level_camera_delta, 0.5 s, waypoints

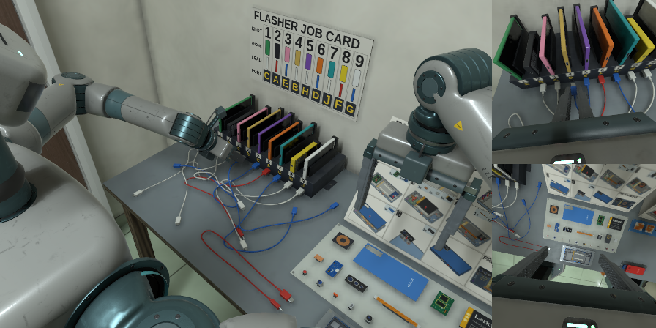R 254 468 410, 0 100 0, 77 0 -64, 128. L -35 705 882, 46 74 48, 72 0 -69, 15. Base. Camera 756, -1 64 77, 100 1 0

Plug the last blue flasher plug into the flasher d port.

R500500500 L504522513500500500485 B500500500
